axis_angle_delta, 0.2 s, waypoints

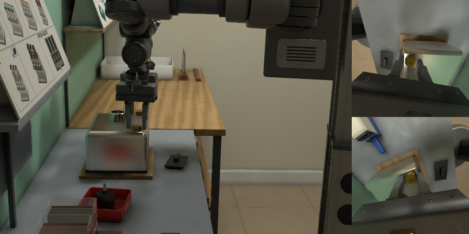R 522 -91 909, 0 0 -100, -100 -4 0, 35. L 485 74 910, 0 0 -100, 100 3 0, 35. Base. Camera 101 1509 1333, 18 -95 -26, -98 -19 2

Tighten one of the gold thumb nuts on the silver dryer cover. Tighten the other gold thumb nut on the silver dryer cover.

right position: -0.1 0.0 -0.1; rotation: 0.00 0.00 1.00 30.5; gripper: 1.6
left position: -0.1 0.0 0.0; rotation: 0.00 0.00 1.00 30.5; gripper: 1.6
base: 0.0 0.0 0.0
